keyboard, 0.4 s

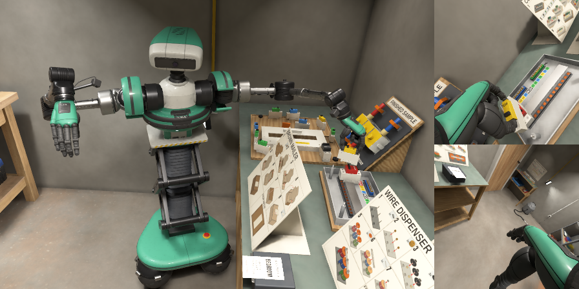R -444 516 903, 0 100 0, 29 0 -96, 96, tips 15 -12 123, 21 106 124, 4 106 125, -13 107 122, -28 104 102. L 559 638 1121, -2 100 -1, -89 -1 45, 25, tips 15 -19 124, 15 -74 126, 7 -45 63, -10 -43 56, -22 -42 51. Base. Camera 826, 1 49 87, 100 -3 0

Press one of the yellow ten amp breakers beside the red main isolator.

L> d11 s21 q13 j1 x15 thumb 0 -2 0 index 1 1 -1
